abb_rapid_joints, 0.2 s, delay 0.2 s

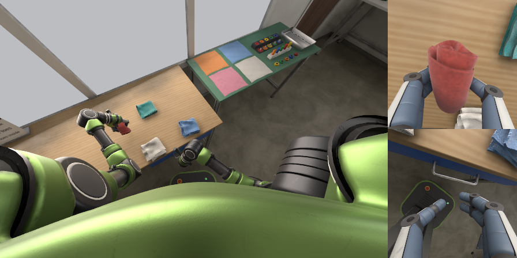R joints -50 -18 117 28 -87 91, 264 31 841, 28 0 -96, 69 -69 20, 25, tips 0 -21 146, 12 21 147, -12 21 147. L joints 37 12 90 42 -102 87, 495 437 874, 8 3 -100, 45 -90 1, 16, tips 0 18 144, 12 -16 145, -12 -15 145. Torso joints 680. Base. Head -5 66. Camera 92 -4 1663, 41 -4 -91, -9 -100 0
T_ROB_R: MoveAbsJ [-50.0,-18.0,117.0,27.7,-86.7,91.3], vmax, fine, tool0;
T_ROB_R: g_MoveTo 25.0;
T_ROB_R: Set_thumb [0.0,-21.4,145.8];
T_ROB_R: Set_index [11.5,20.8,146.7];
T_ROB_R: Set_middle [-11.5,20.7,146.7];
T_ROB_L: MoveAbsJ [36.8,11.6,90.5,41.8,-102.1,87.0], vmax, fine, tool0;
T_ROB_L: g_MoveTo 16.0;
T_ROB_L: Set_thumb [0.0,17.5,143.9];
T_ROB_L: Set_index [11.5,-15.9,145.4];
T_ROB_L: Set_middle [-11.5,-15.3,145.2];
Set_torso [680.2];
Set_base [0.0,0.0,0.0];
Set_head [-5.0,65.9];

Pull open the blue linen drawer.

T_ROB_R: MoveAbsJ [-53.0,-18.7,115.8,22.2,-90.7,76.8], vmax, fine, tool0;
T_ROB_R: g_MoveTo 25.5;
T_ROB_R: Set_thumb [0.0,-21.7,145.9];
T_ROB_R: Set_index [11.5,21.3,146.8];
T_ROB_R: Set_middle [-11.5,20.8,146.8];
T_ROB_L: MoveAbsJ [37.1,7.5,96.3,41.7,-103.5,86.5], vmax, fine, tool0;
T_ROB_L: g_MoveTo 1.4;
T_ROB_L: Set_thumb [0.0,14.3,142.8];
T_ROB_L: Set_index [11.5,-12.5,144.4];
T_ROB_L: Set_middle [-11.5,-12.5,144.4];
Set_base [-0.3,0.1,0.0];
Set_head [-4.9,65.9];
